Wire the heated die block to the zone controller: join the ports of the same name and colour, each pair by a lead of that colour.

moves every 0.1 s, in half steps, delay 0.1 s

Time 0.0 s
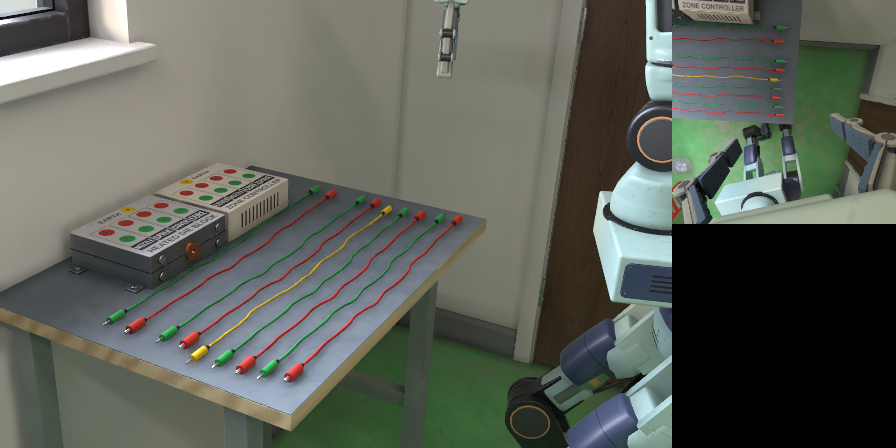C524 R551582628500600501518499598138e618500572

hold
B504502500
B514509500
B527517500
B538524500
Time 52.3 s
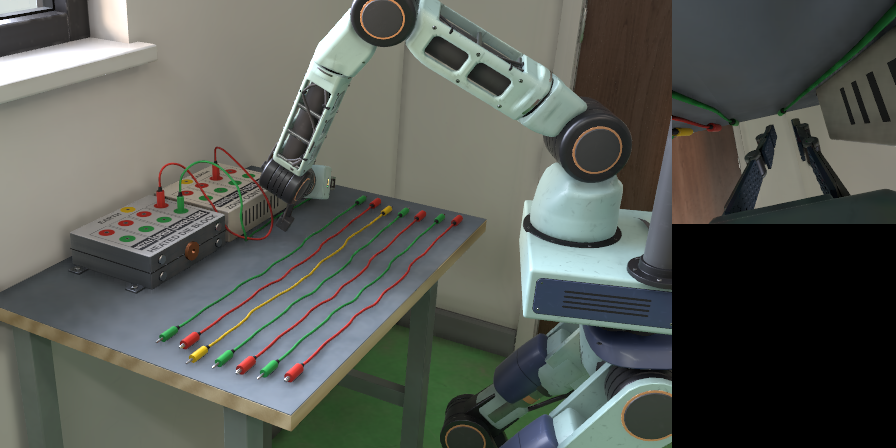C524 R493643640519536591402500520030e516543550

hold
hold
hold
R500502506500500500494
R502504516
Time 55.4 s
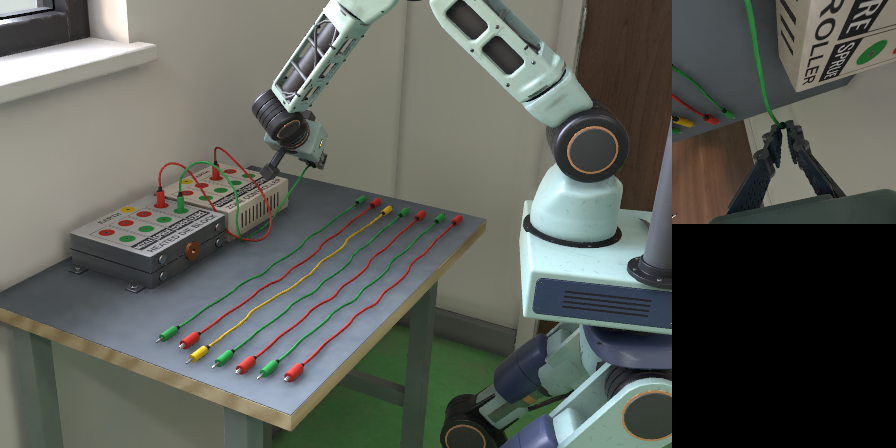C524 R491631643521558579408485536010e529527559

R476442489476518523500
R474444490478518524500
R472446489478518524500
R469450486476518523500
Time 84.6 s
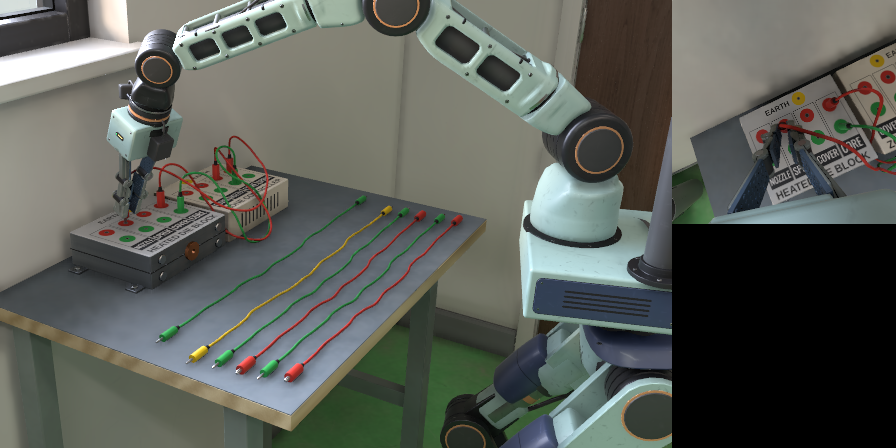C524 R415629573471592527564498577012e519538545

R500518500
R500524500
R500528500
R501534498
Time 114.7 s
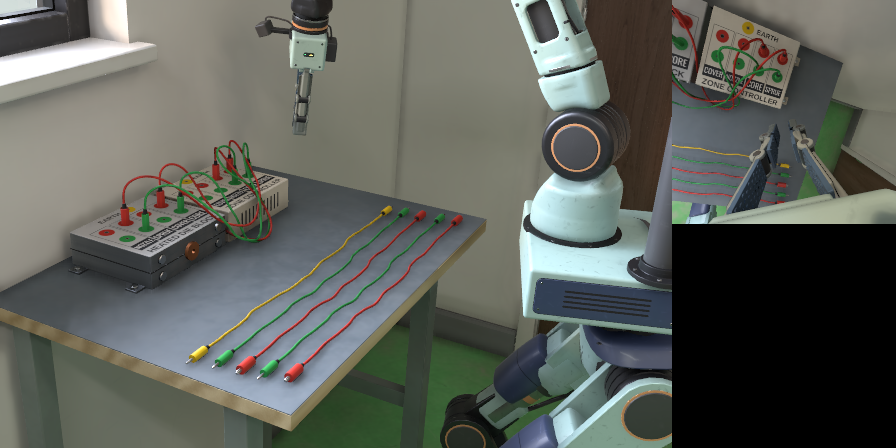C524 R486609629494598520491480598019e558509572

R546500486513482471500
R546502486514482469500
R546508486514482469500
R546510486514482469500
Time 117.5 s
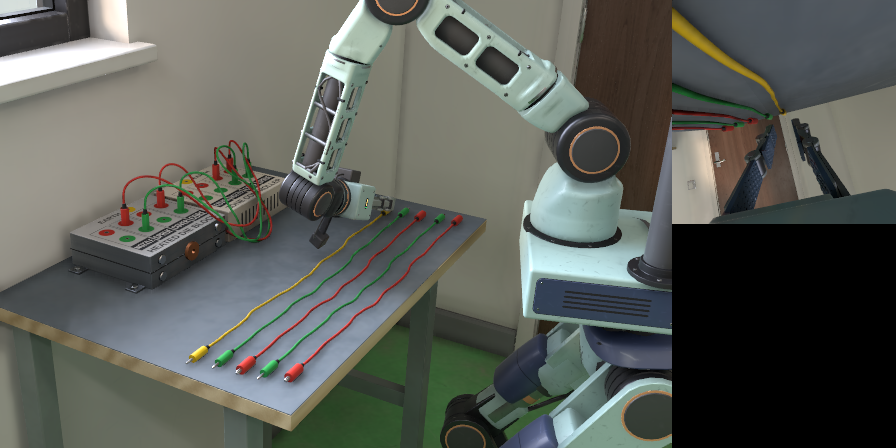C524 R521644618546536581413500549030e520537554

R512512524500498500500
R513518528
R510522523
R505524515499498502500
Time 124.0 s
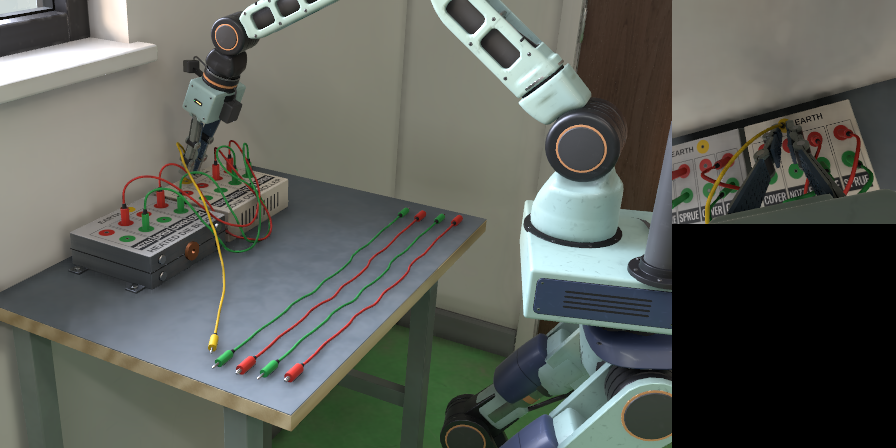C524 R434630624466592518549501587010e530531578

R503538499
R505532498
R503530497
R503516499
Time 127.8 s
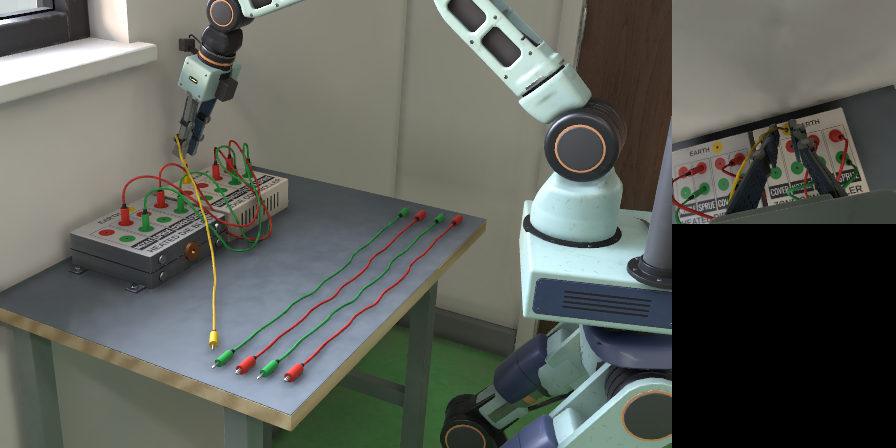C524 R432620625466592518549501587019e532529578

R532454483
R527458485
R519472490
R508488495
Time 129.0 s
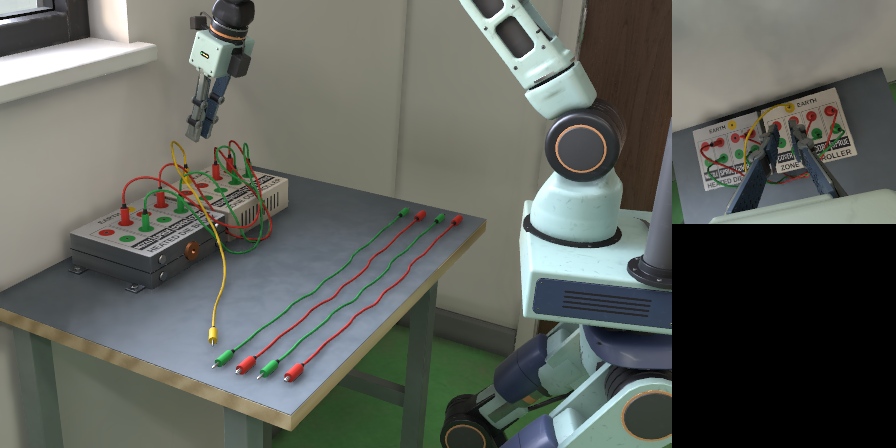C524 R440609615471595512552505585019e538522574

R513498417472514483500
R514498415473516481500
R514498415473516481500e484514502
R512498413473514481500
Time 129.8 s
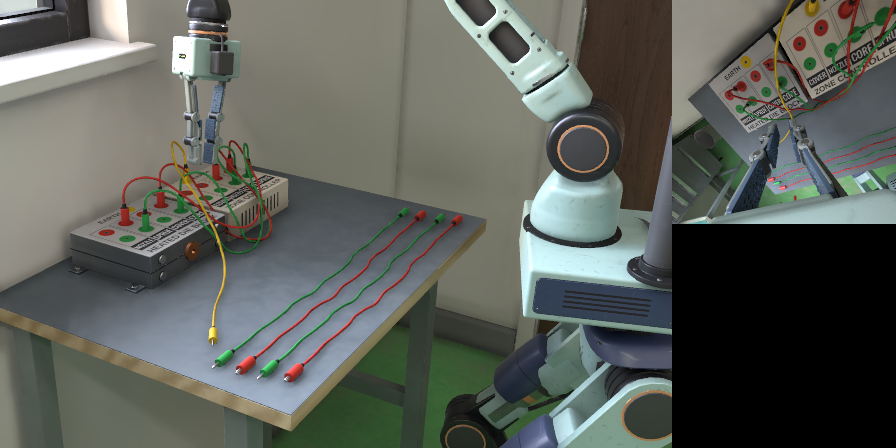C524 R446608578496597478573518566019e532526571

R513498417473516481500
R515498418474514484500
R515502418472514483510
R513506417470516482500
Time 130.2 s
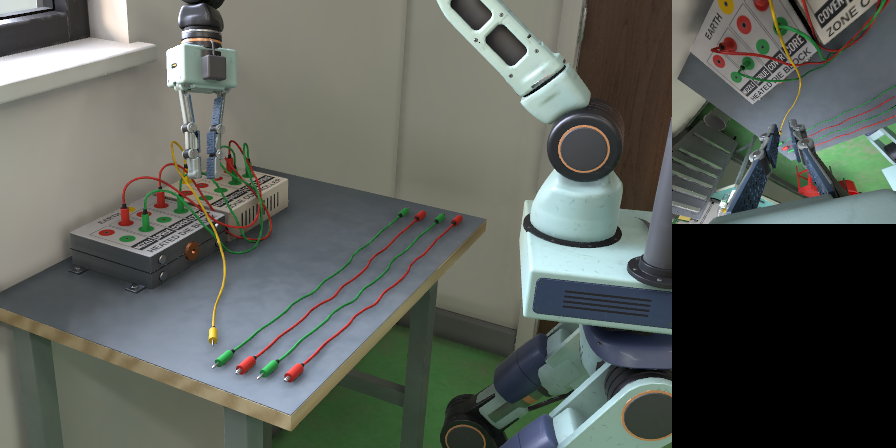C524 R449608559505591458582520553019e530528571

R514510420473516481500
R515518422473516481500
R512530425472516483500
R512544432472516483500
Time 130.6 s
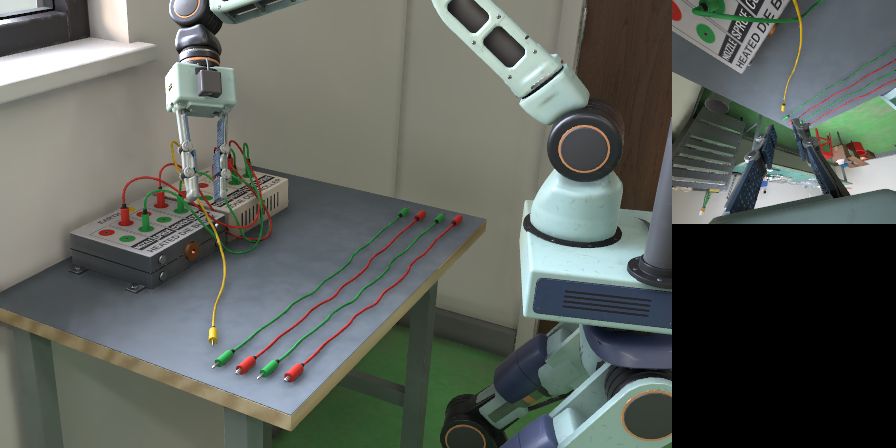C524 R453610541511579440591517539029e528531571

R510554440472514483500
R509566450472516483500
R506574457472516483500
R506576468474516484500
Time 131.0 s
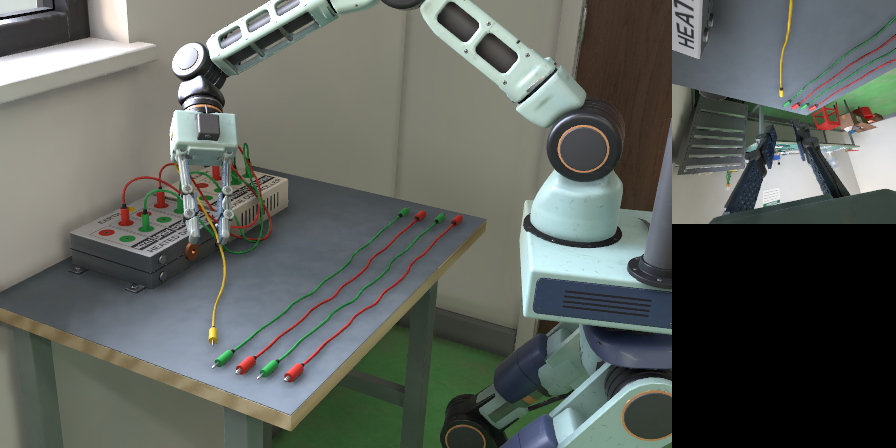C524 R455622528513563423596511525029e523538574

R504574474476514484500
R503564480480512486500
R501550486487510490500
R502534490491506495500
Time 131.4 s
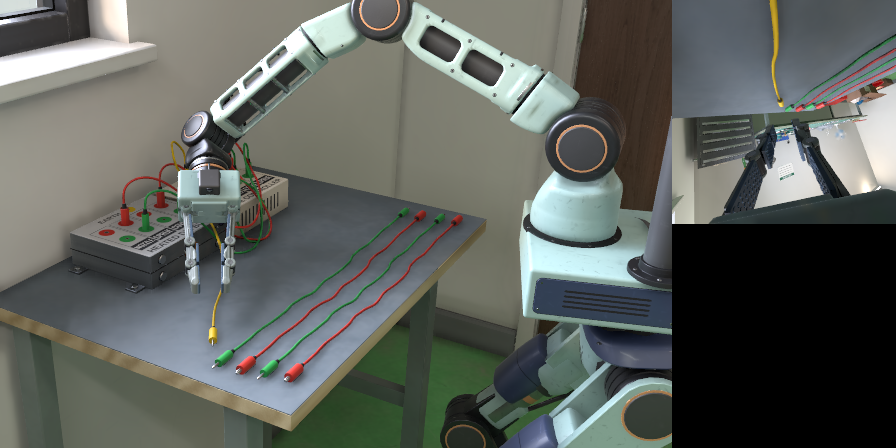C524 R456638521511547412599502514029e517551580

R503520493494502498500
R501510496498502499500
R501506498
hold
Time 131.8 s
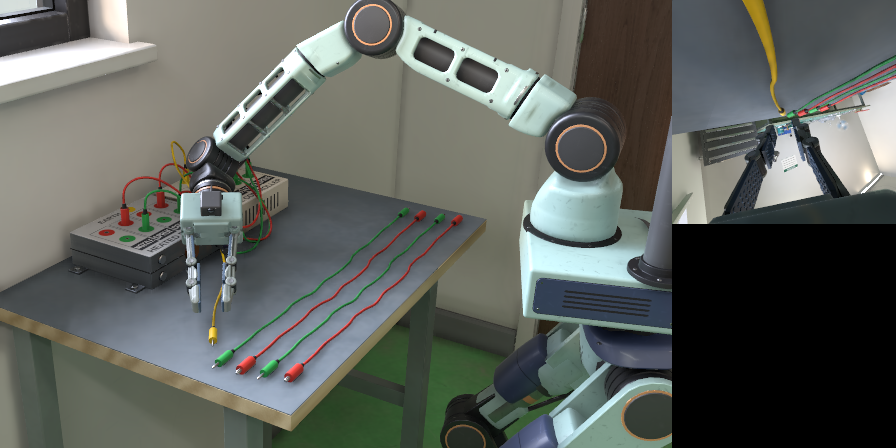C524 R456643520510542410599500511029e515556581

hold
hold
R502502494500500500487
R503506486
R505514476
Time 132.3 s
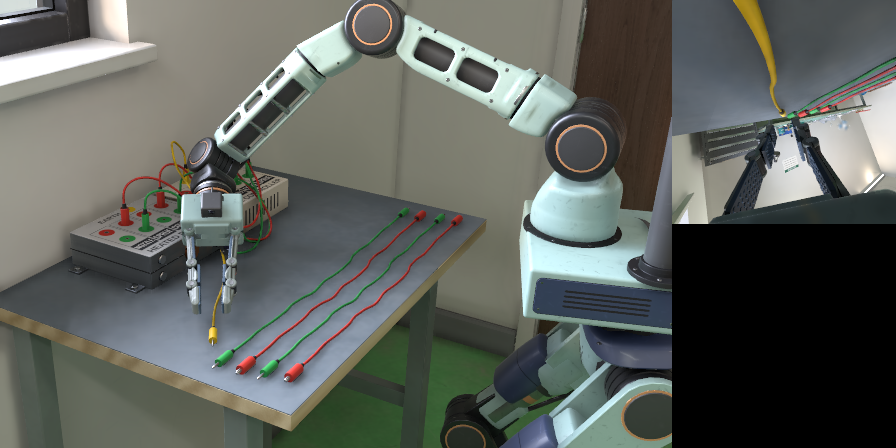C524 R456644519509542410599500510028e515556581

R504520474500498500500
R504524478
R503524486
R503520493
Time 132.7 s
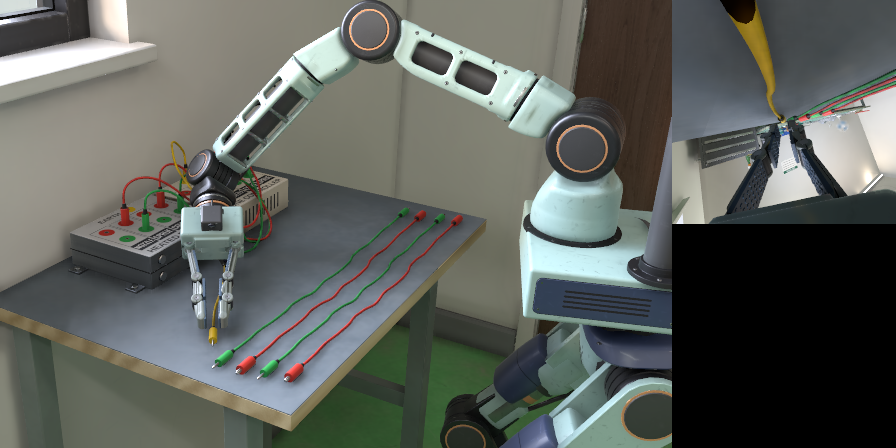C524 R457648514510542410599500511016e514558579

R500512496
hold
hold
R500504500502500501484
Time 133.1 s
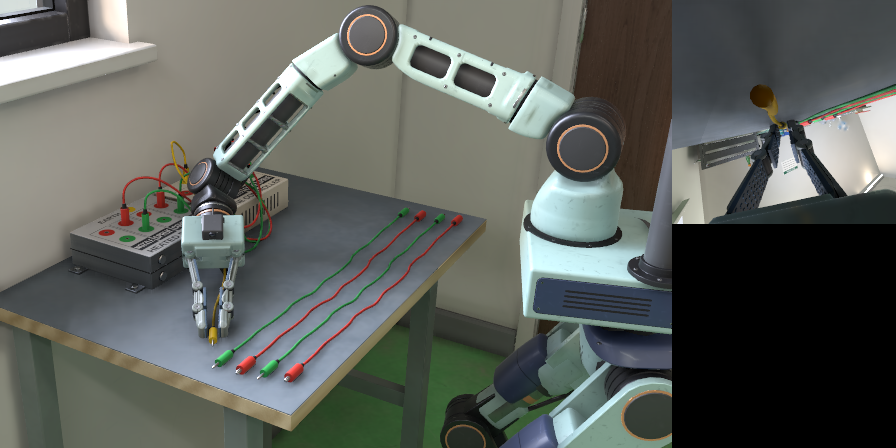C524 R457650513510542410599500511016e513560579

hold
hold
hold
hold
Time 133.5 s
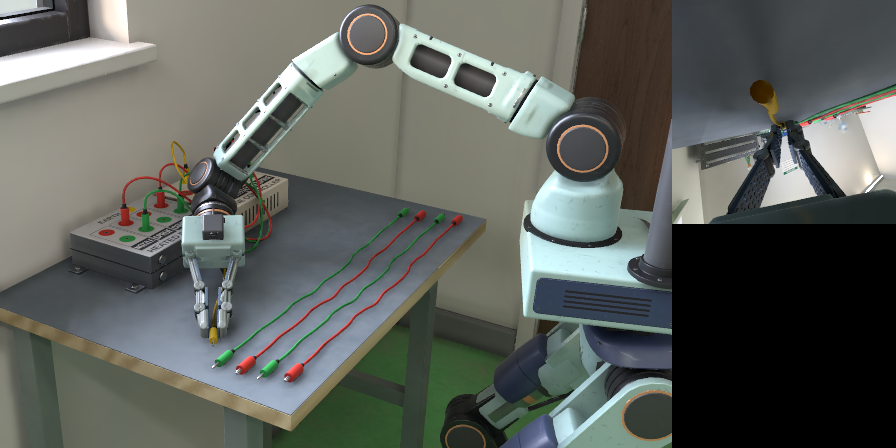C524 R458650513510542410599500511011e513560579

hold
hold
hold
R499490504504500501500
R496472509507496503500
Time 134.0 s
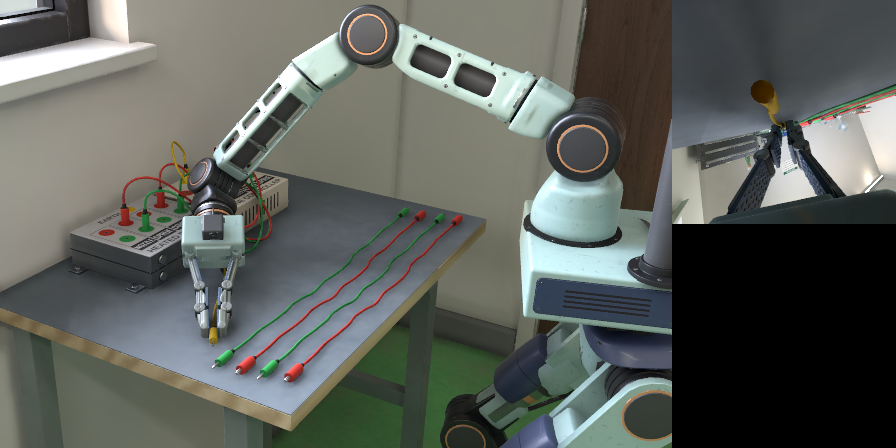C524 R458650513510542410599500511010e513560579

R493444519514492508500
R490428526521488512500
R485420533524486516500
R479420537526486516500
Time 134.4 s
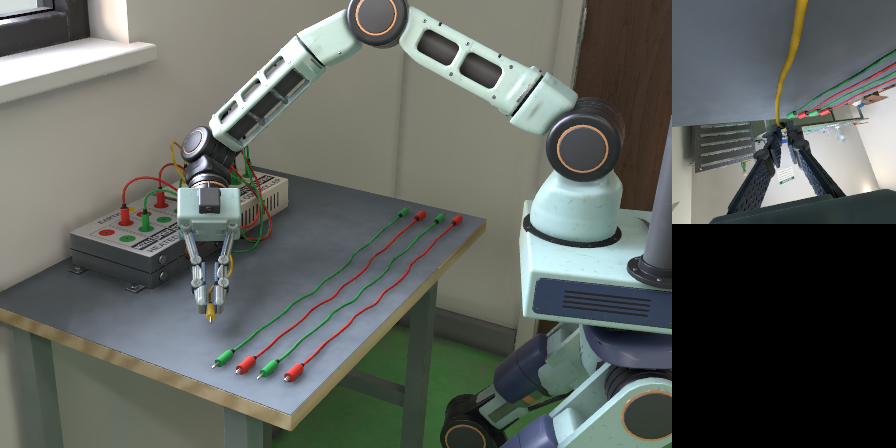C524 R456640517512552415599505516010e517549576

R475424542526484516500
R471428547528484517500
R468436550527484519500
R467440552527484519500
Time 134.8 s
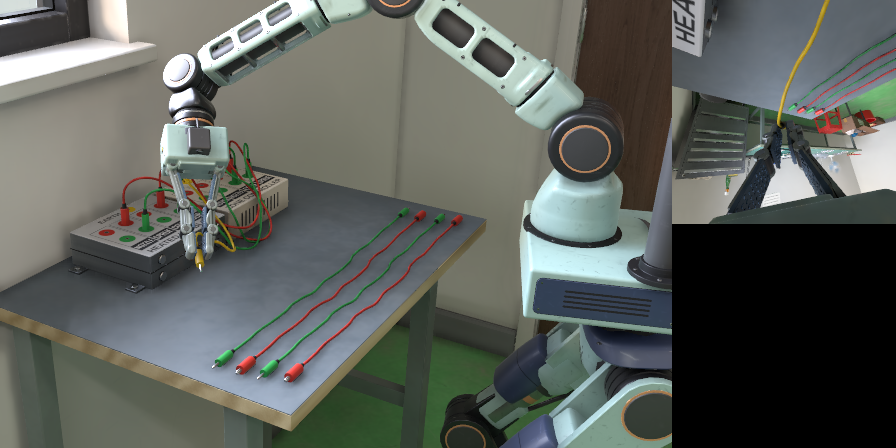C524 R451623526513569429595513529010e522538570

R466444553528486517500
R464450555528486517500
R462458558528484517500
R462464558528484517500
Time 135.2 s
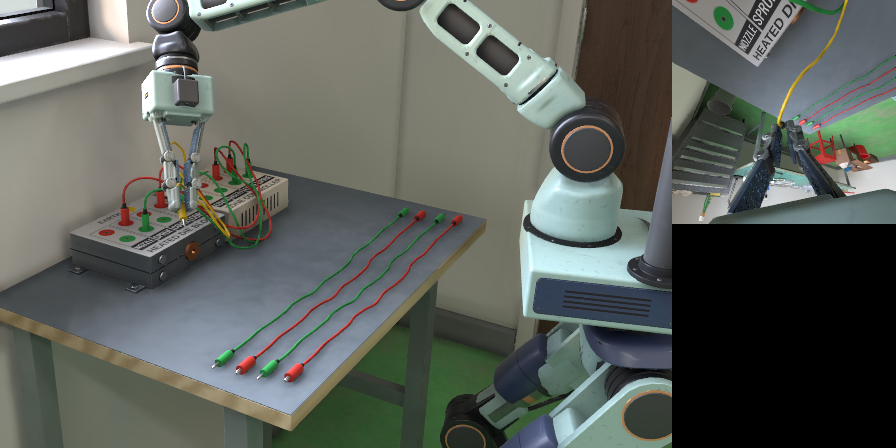C524 R443610538509584446589518543010e522536566

R462472560527486519500
R463480563527486519500
R462488565528484517500
R460494564528484517500
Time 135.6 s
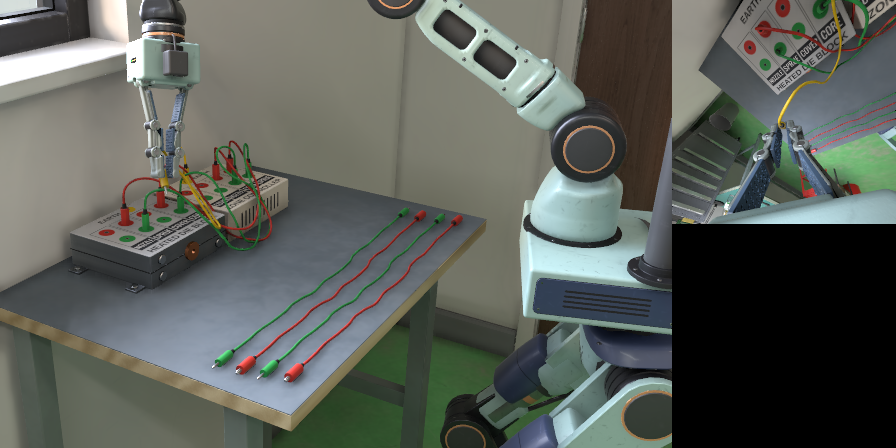C524 R435603552502594465580519557010e520538564

R460496564527486519500
R461498567527486519500
R461498567529486520500
R462500565529486520500
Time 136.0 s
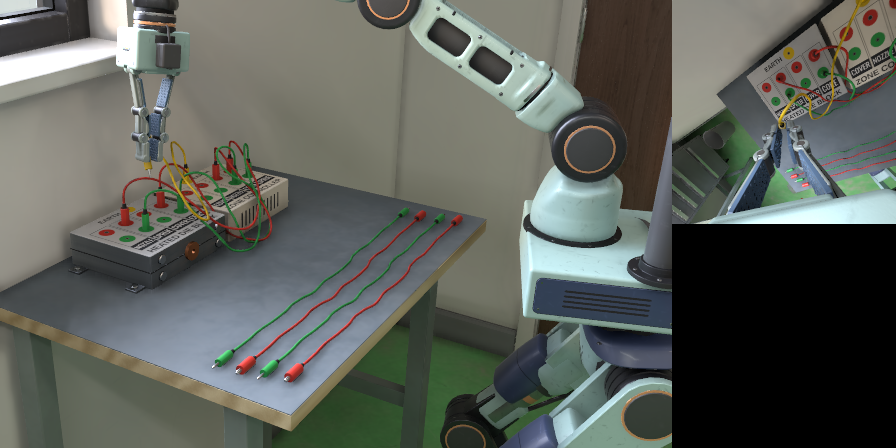C524 R426602566492598485570516569010e518541563

R465506562527484519500
R465514562527484519500
R469532557530486518500
R474548546530486518500
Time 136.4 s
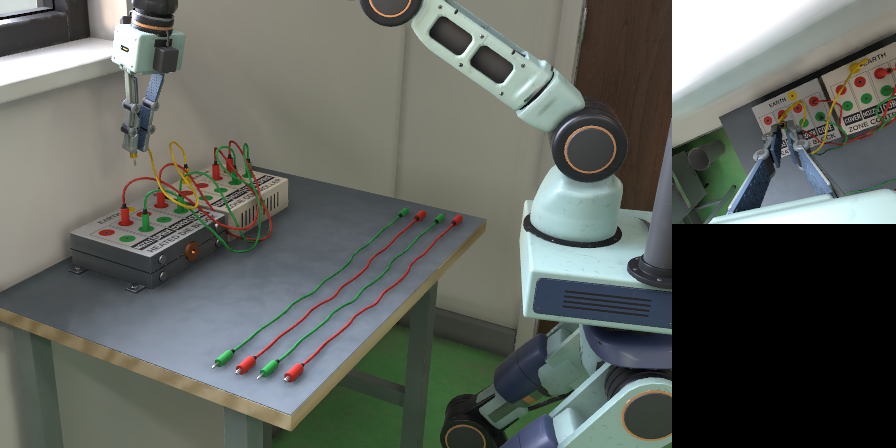C524 R418603580479598503560510580010e519539562

R482564530525488518500
R492572516522490515500
R497564507515492510500
R499552502509496505500
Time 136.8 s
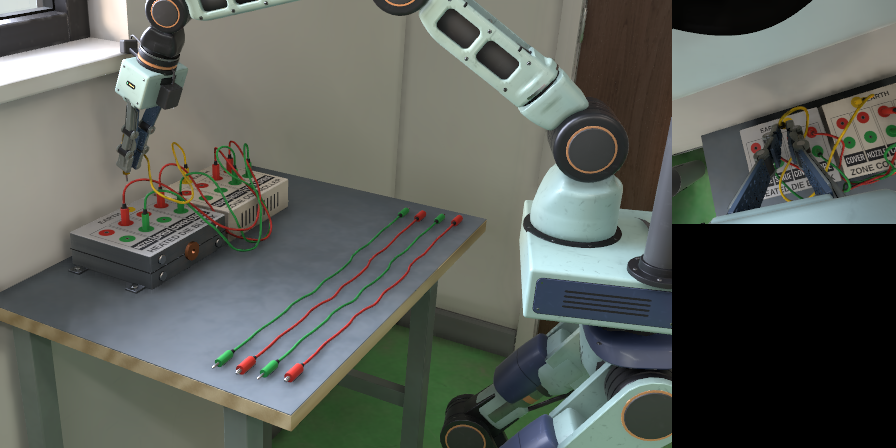C524 R414616587466592519551501586010e522534559

R500536500
R499522497
R501512498
R500506500
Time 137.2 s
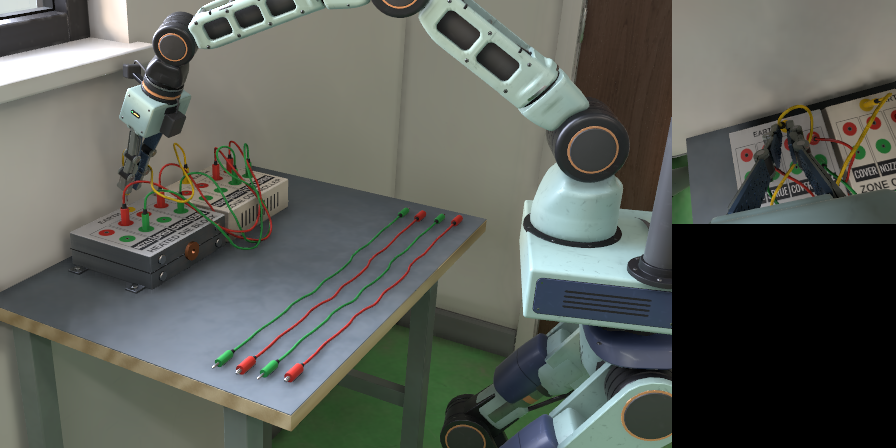C524 R414624587463590522549499587010e521535557

R500502500
R500502500
hold
hold
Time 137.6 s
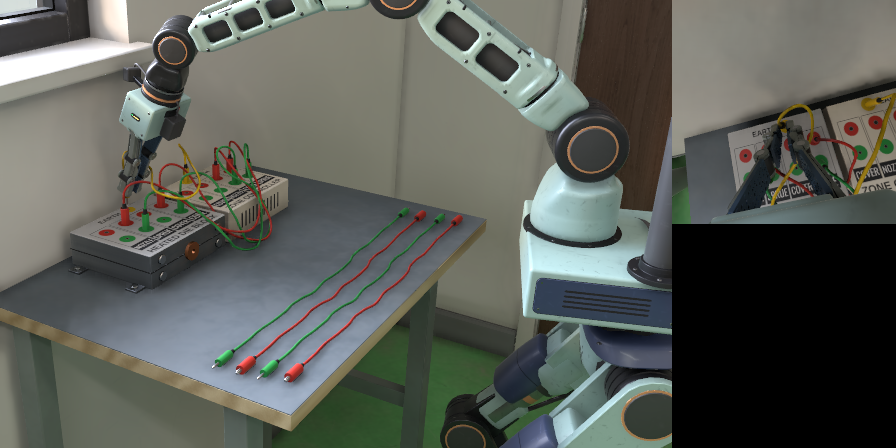C524 R414625587464590522549499587010e521535557

R499506502
R499514502501500503500
R499516502
R500514500
R502516501
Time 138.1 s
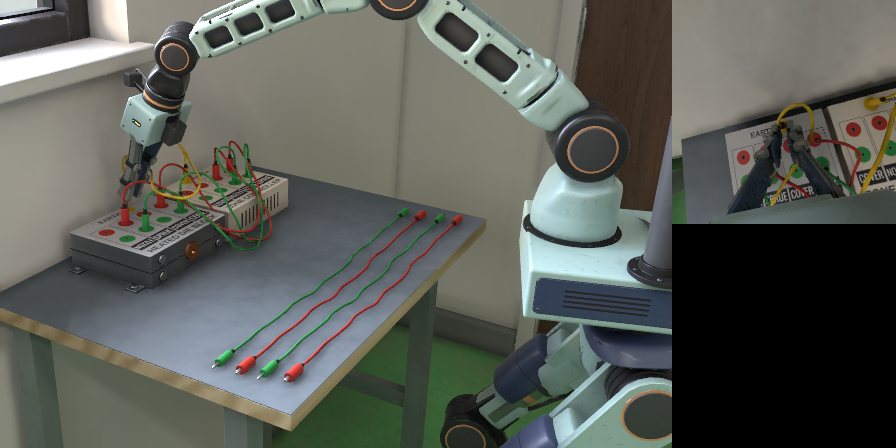C524 R413627588462590522549499587010e521536557

R502520501
R500526500
R503526499
R503532499
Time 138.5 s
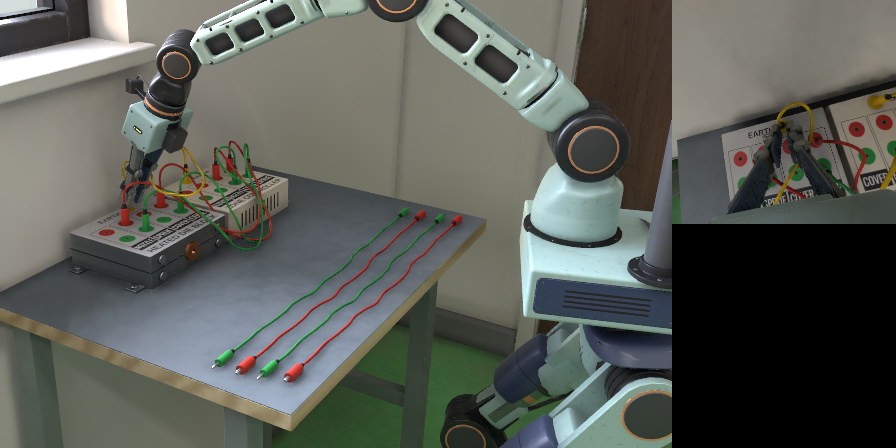C524 R414630588462590522549499587010e520536557

R503536499
R503530499
R503528499
R500516500
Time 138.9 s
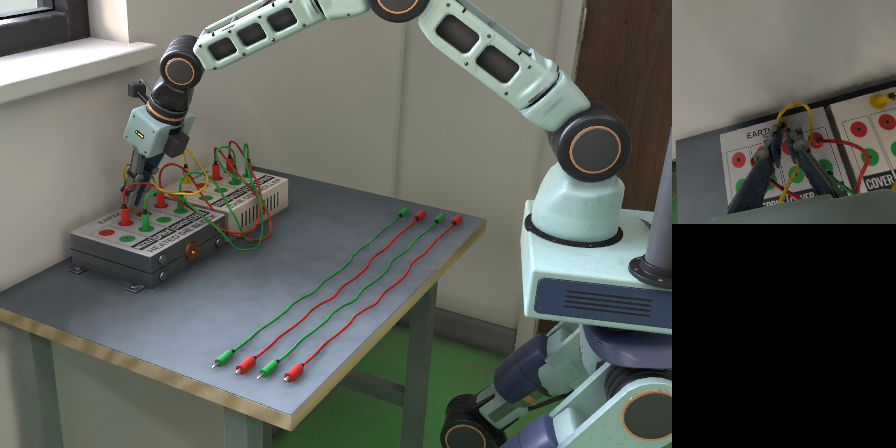C524 R414631588460589523549499587010e520536556

R500502500
R500500500
R500500500
hold
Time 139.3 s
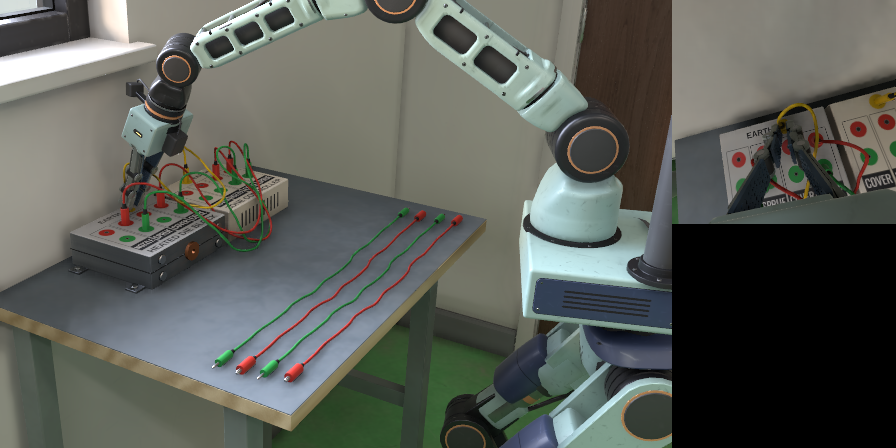C524 R414631588462590522549499587010e520537557

hold
hold
R500500500
R500500500500500500510
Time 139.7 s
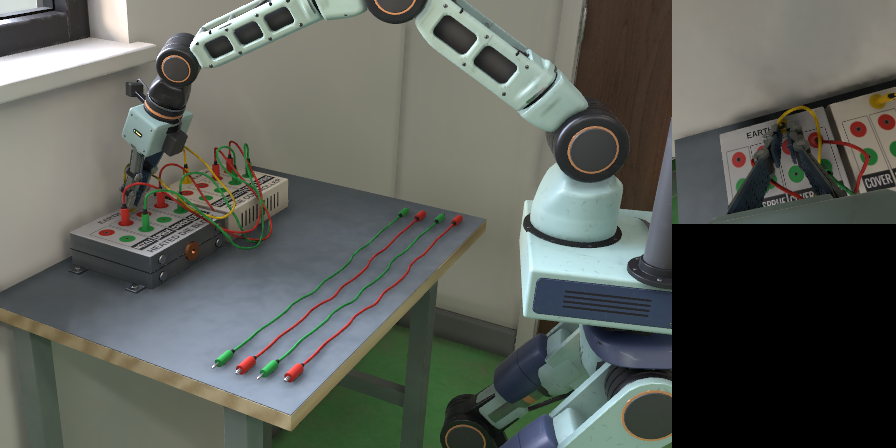C524 R414631588462590522549499587010e520537557

R500500500500500500509
hold
hold
R500496500
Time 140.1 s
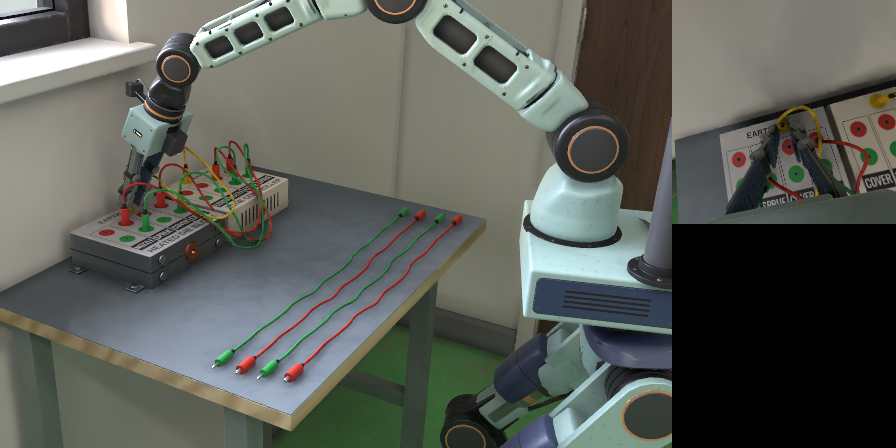C524 R414631588462590522549499587019e520537557

R497492501
R497490501
R497490501
R497488501
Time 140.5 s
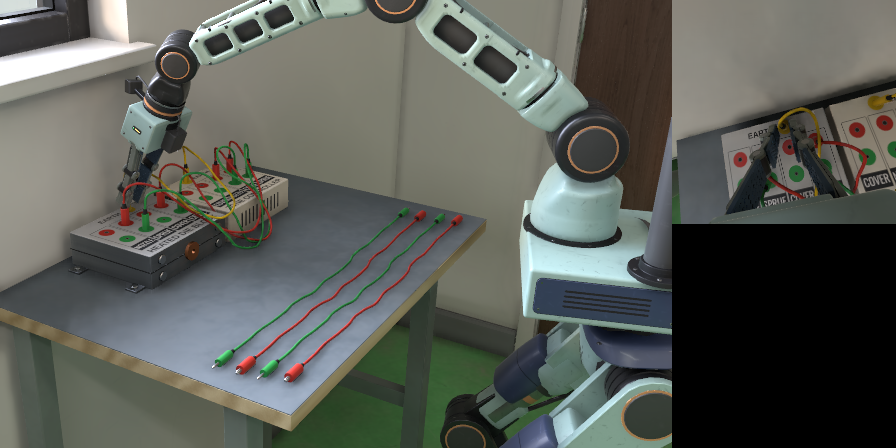C524 R413630588462590522549499587019e520537557

R497488501
R500488500
R500488500
R498488499
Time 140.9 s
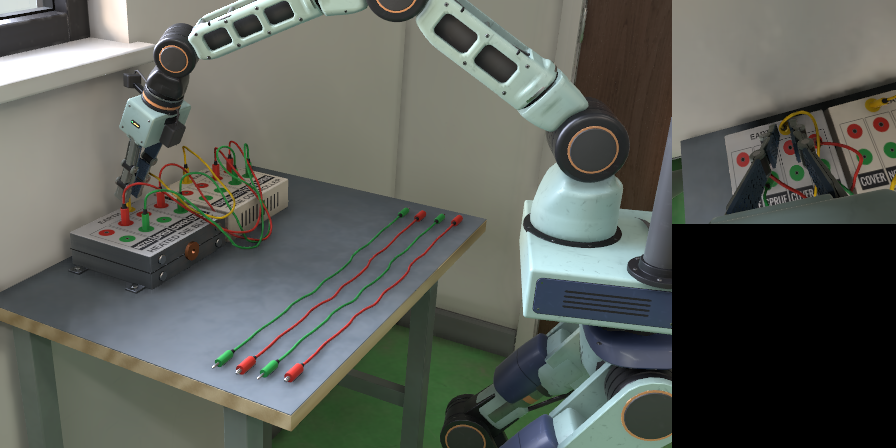C524 R413628588462590522549499587019e521536557

R497490501
R497490501
R497488501
R497488501
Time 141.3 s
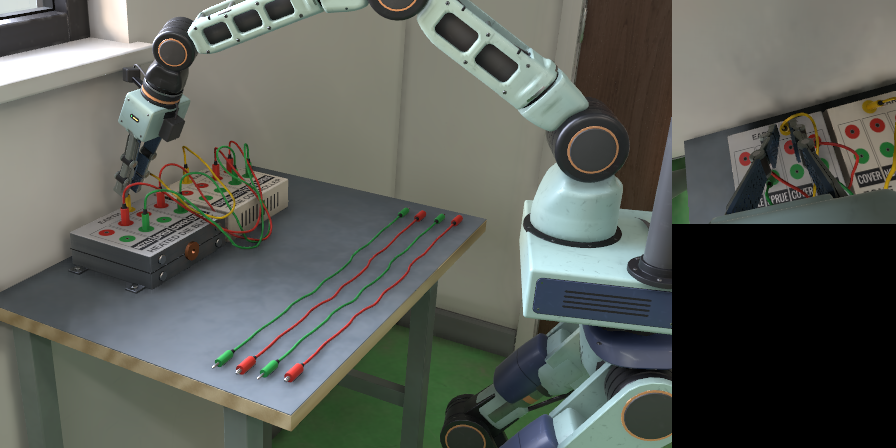C524 R413625588462590522549499587019e521536557

R499490502
R500490500
R498488499
R497488501
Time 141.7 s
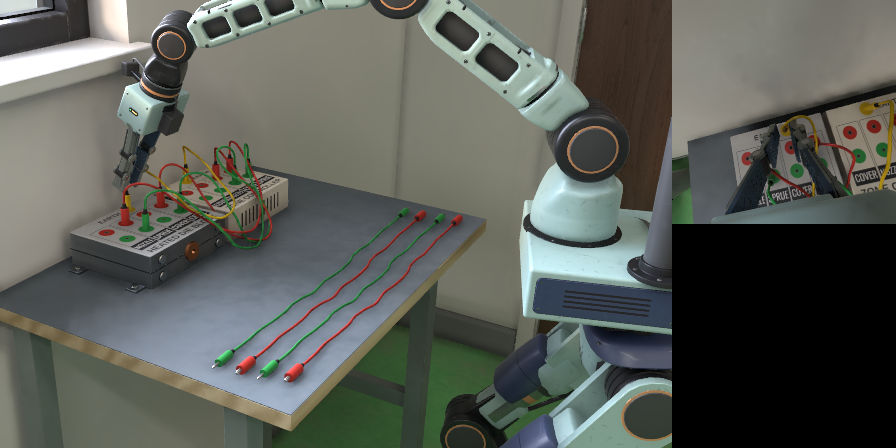C524 R412623589462590522549499587019e521535557

R497490501
R497492501
R500496500
hold
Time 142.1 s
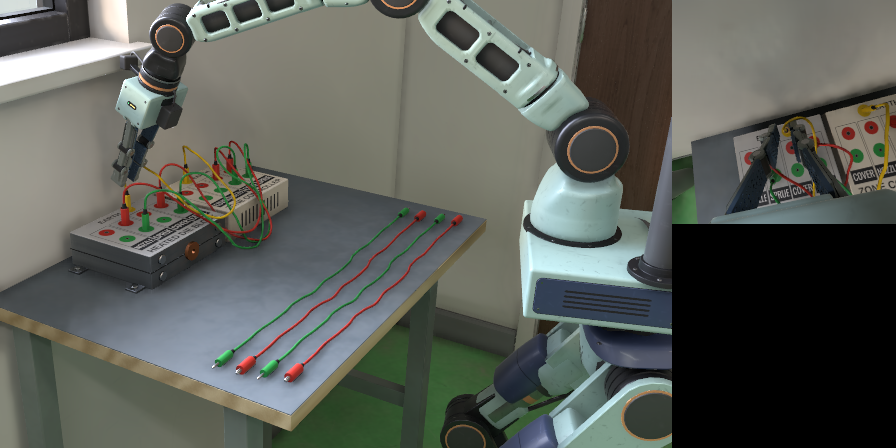C524 R412620589462590522549499587019e521535558

hold
hold
R506490496
R516478491
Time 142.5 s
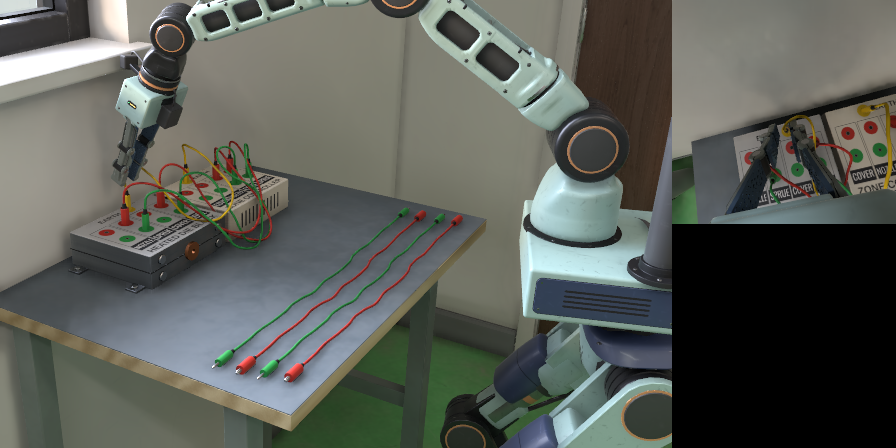C524 R412620589462590522549499587019e522535558

R528464483
R533456481
R528460483
R520474488
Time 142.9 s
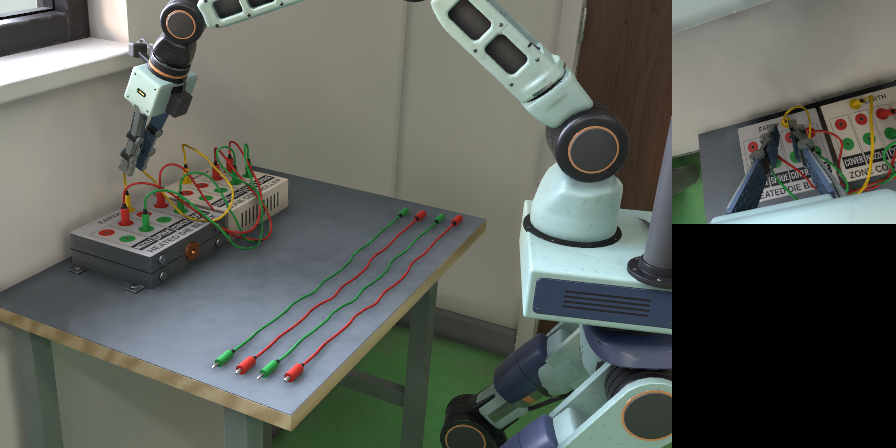C524 R417613585462590522549499587019e527528555

R509488493
hold
hold
hold
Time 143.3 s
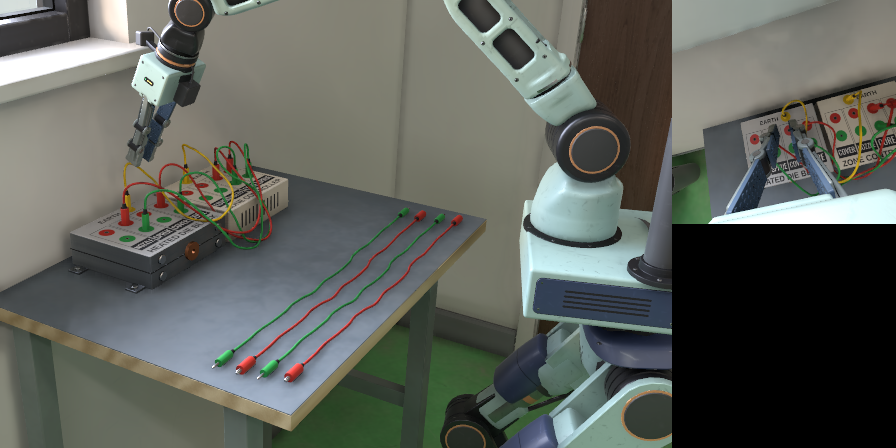C524 R420609584462590522549499587019e530525554

R511500504500496494500
R527500508502492488500
R549498512505488482500
R565498515507484477500
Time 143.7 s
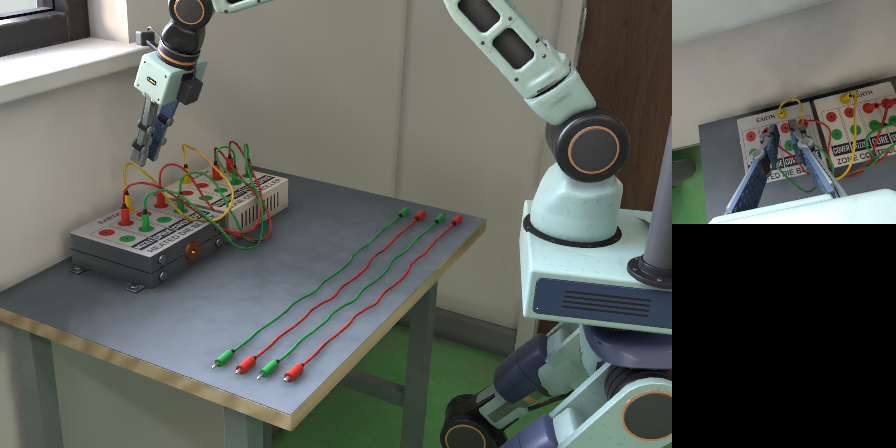C524 R423609585466591522547496588019e531524555

R574498520506480472500
R578498520507480471500
R580498520508480469500
R580496520508478469500
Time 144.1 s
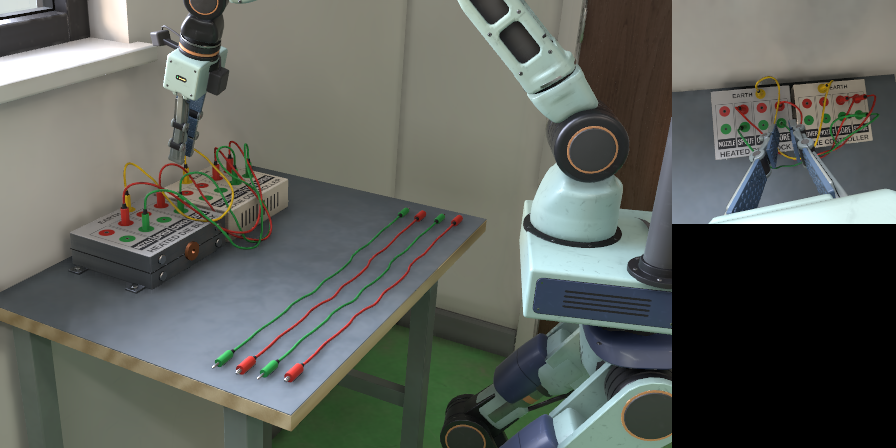C524 R438609589480595524532484593019e535520557

R577498521507480471500
R578498520508480469500
R579498518508480469500
R579500518508480469500
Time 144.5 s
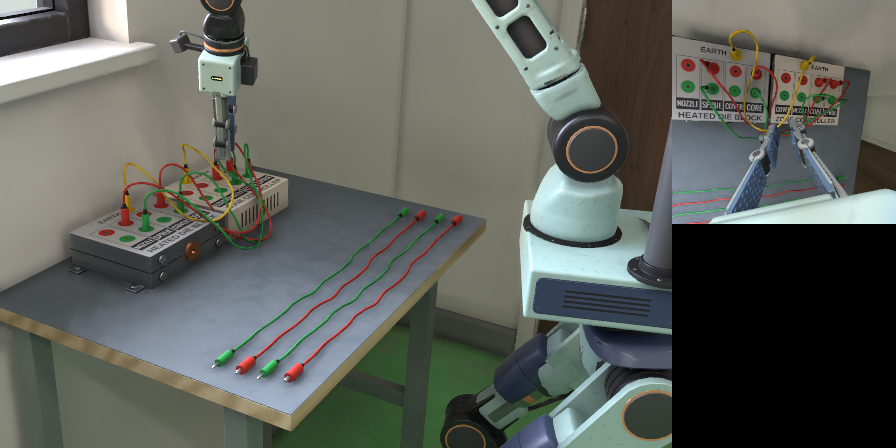C524 R456608593498596528512473595019e540517557

R580498520510480469500
R578498520510478469500
R578500520508478469500
R578500520508480469500
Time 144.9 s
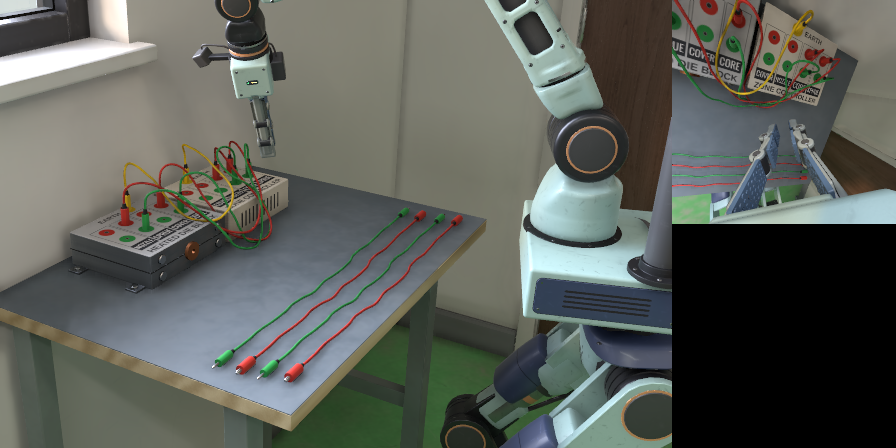C524 R473608597514593535490466593019e544514556

R579500518508480469500
R577500517508480469510
R576506519510480469500
R574512518510480469500
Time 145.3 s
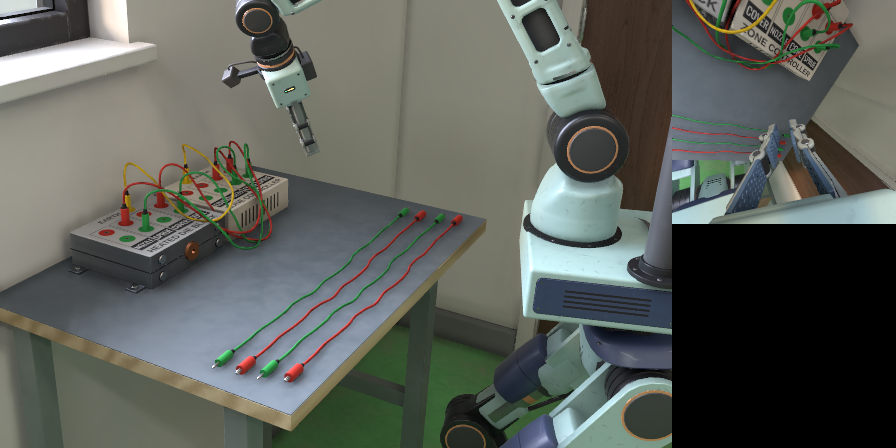C524 R490608601528585544467466588020e548511555

R573518516508480469500
R573524516508480469500
R571532517507480471500
R567540515507480471500
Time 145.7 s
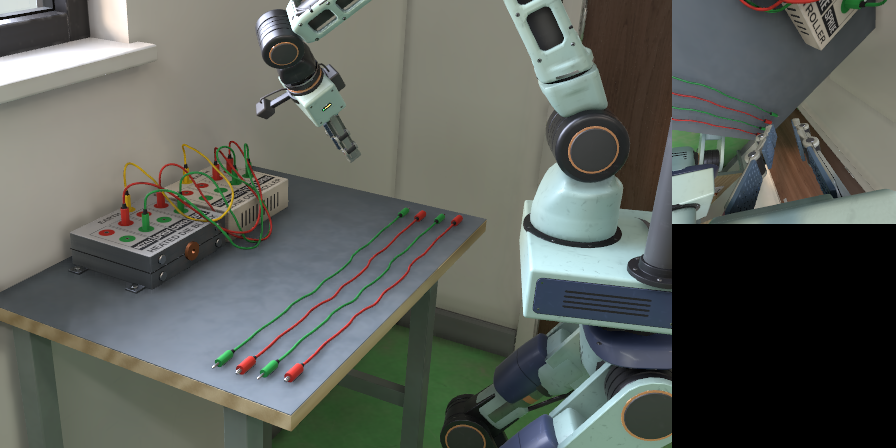C524 R509613606540573556444471578029e549510554

R563548514510480469500
R558554512510480469500
R554556510507480471500
R554560510507480471500
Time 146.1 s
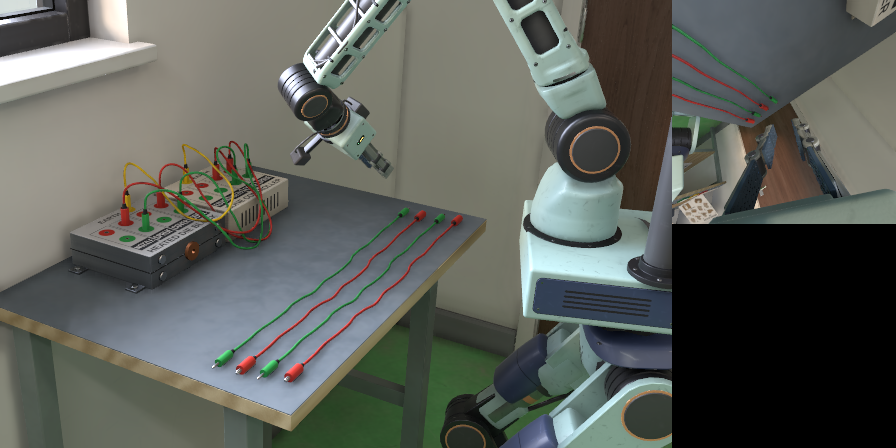C524 R520623608545560566429479567029e544513552

R550560511506480472500
R548560510508482473500e442550495
R538550506507484477500
R532538506505488482500
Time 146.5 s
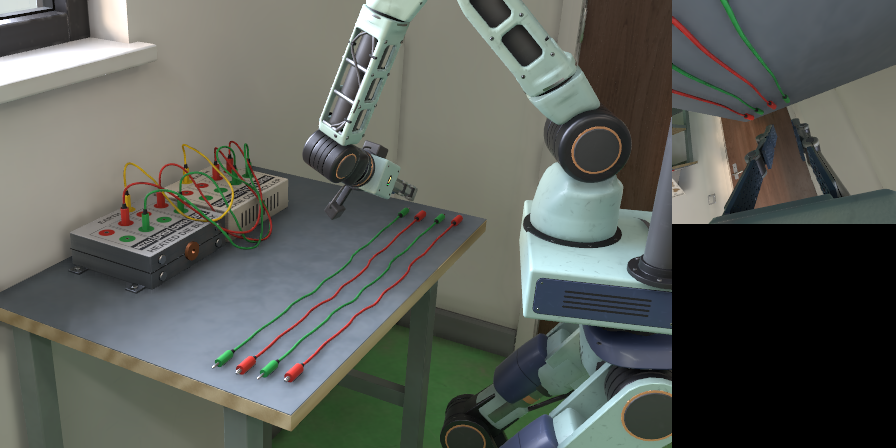C524 R533638611546544577416494553029e529526550

R522526504502492490500
R514518501500496494500
R508510501
R504504501
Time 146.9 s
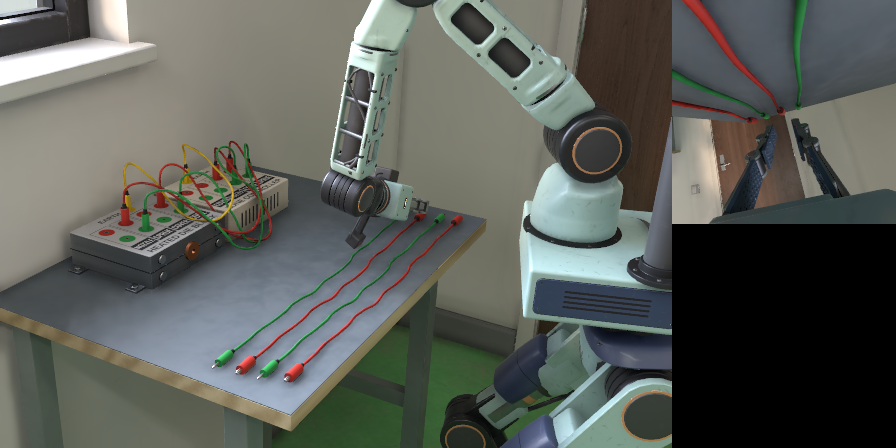C524 R537643612545539581412500548029e525531549

R502502501500500500500
hold
hold
hold
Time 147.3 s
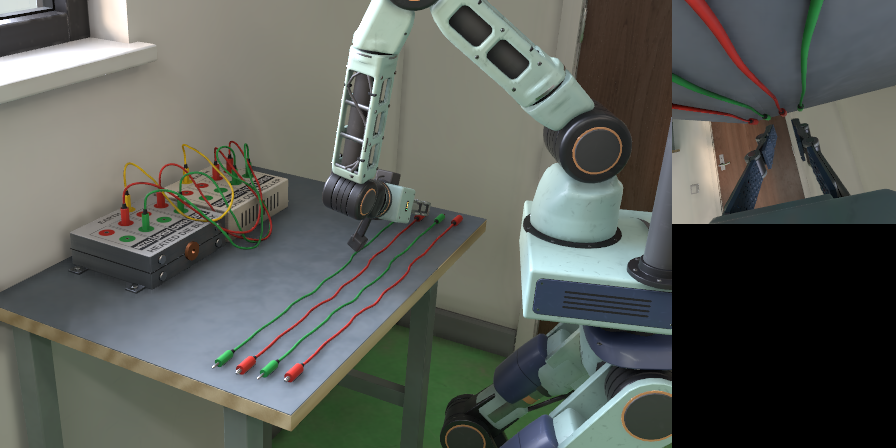C524 R537643612545539581412500548029e525531549

R503502508500500500489
R507504516
R510512523500498500500
R513518528
R512524524500498500500
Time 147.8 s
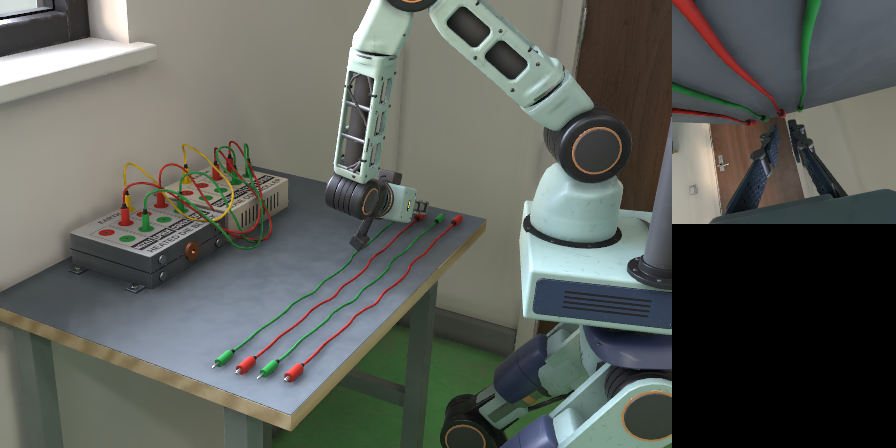C524 R539645615544539581412500548018e524532550

R509526516
R502522507
R501512503
R500504500
